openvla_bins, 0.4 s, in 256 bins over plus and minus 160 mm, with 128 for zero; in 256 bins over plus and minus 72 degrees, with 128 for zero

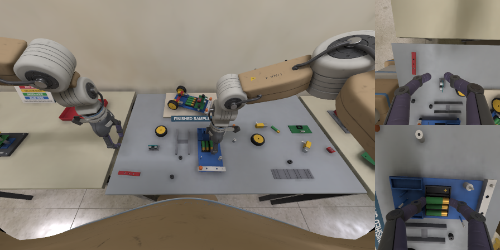R 111 89 587, -1 57 82, 0 82 -57, 43, tips 0 -30 146, 0 29 146. L -268 56 501, 0 57 82, -7 -82 57, 26, tips 0 22 146, 0 -21 147. Base. Head 0 54. Camera 1376, 0 -58 -81

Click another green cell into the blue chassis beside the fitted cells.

128 128 129 128 128 128 57 128 128 128 128 128 128 128 128 128 128 128 128 52 128 128 128 128 128 128 128 128 128 128 128
